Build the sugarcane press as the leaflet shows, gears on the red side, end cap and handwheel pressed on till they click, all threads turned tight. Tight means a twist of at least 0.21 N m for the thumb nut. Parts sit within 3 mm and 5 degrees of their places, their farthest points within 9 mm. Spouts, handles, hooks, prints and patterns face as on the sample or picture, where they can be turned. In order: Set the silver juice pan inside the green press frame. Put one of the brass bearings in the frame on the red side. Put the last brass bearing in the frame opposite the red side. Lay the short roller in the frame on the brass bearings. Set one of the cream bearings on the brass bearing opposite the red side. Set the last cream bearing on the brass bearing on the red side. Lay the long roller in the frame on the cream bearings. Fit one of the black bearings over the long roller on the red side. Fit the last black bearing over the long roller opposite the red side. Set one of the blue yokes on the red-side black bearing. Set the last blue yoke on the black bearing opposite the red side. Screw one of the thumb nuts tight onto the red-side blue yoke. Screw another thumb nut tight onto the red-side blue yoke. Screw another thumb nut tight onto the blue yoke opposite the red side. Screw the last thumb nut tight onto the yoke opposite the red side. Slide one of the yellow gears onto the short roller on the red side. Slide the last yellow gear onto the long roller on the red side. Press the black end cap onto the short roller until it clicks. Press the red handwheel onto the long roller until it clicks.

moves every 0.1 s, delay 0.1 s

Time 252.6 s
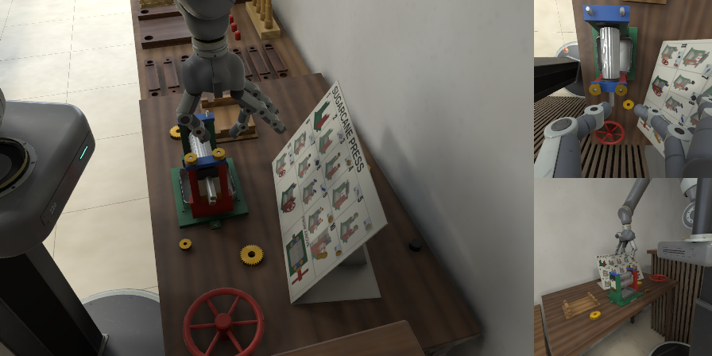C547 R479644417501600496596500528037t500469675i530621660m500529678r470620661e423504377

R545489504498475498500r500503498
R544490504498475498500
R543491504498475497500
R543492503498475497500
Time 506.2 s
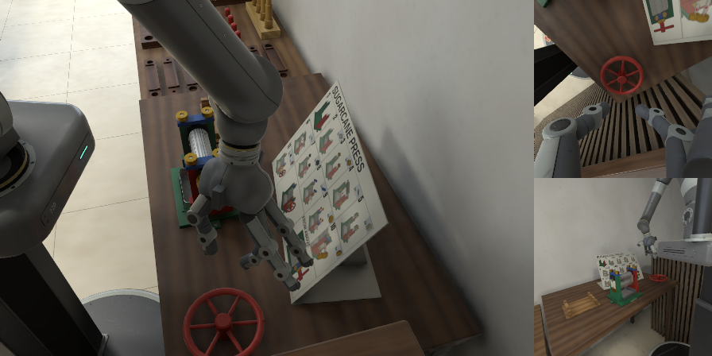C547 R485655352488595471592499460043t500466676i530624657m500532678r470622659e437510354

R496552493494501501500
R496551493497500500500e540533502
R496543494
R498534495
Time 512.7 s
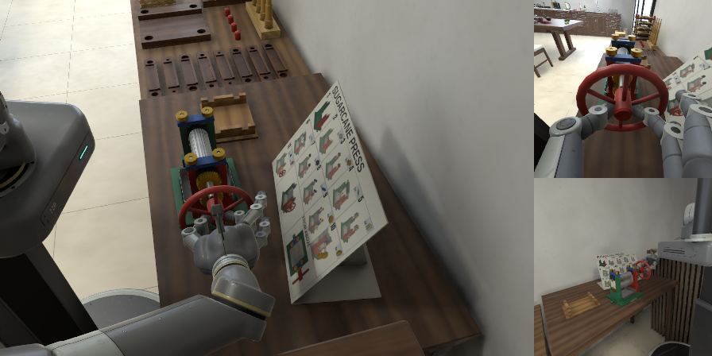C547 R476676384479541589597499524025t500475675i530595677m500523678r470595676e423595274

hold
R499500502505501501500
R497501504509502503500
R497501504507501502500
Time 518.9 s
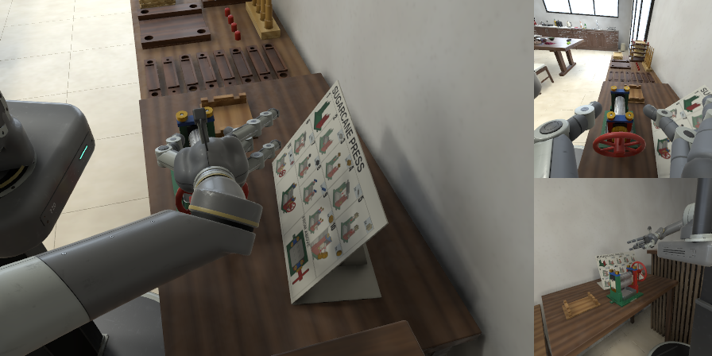C547 R473631395479532592598499522069t500452676i530624657m500545678r470624657e414575274

hold
hold
hold
hold
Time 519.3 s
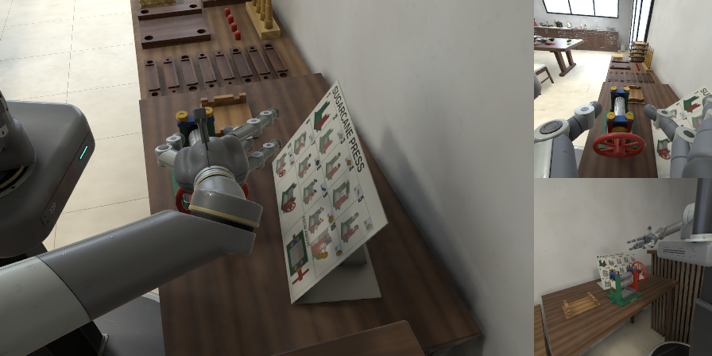C547 R473631396479532593598499522069t500452676i530624657m500545678r470624657e414576274

hold
hold
hold
hold
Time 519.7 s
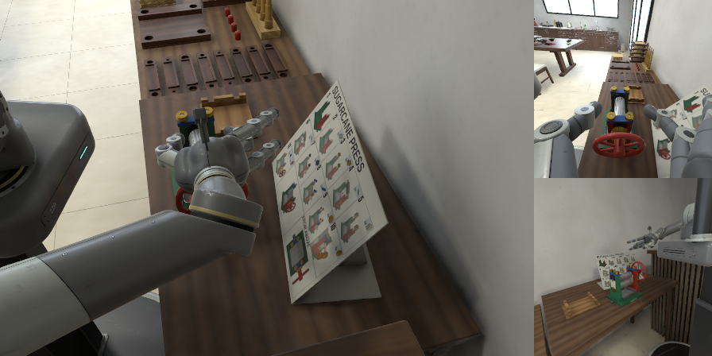C547 R473631396479532593598499522069t500452676i530624657m500545678r470624657e414576274

done
